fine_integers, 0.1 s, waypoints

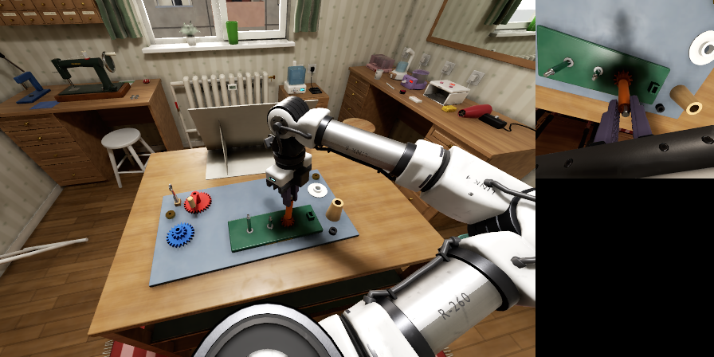R 595 -59 136, -6 -9 -99, 71 -71 2, 17. Base. Head 0 44. Camera 252 0 543, 72 0 -70, 0 -100 0
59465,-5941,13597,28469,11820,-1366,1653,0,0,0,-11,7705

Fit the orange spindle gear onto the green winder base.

59468,-5930,13598,28479,11823,-1360,2653,15,-4,1,-84,7703
